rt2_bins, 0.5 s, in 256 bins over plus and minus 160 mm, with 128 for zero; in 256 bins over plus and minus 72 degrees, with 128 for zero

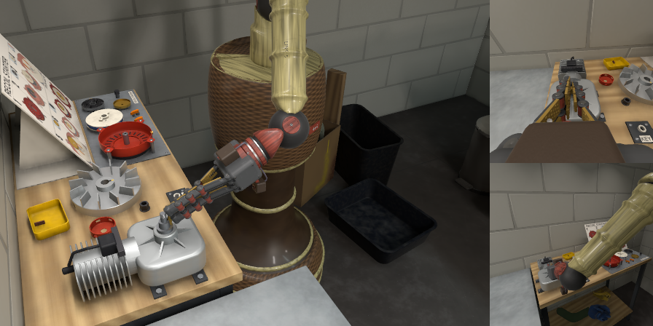R 298 -683 127, -37 -82 -43, -91 42 -2, 3. Base. Camera 831 -1110 718, -52 62 -58, 77 64 0

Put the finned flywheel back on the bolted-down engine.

0 128 128 128 128 128 128 228 128 128 128
